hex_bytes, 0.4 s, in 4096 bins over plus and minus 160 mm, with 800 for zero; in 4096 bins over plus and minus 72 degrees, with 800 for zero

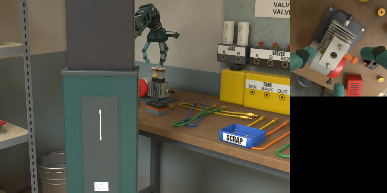R 62 308 1948, 2 100 1, -64 2 -77, 76, tips 0 -48 152, 40 23 152, -38 22 152. Base. Camera 505, 0 24 97, 100 -1 0

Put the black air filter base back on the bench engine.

A12A6E74C7F180A9FE6828008008007E9800809800800800800800800
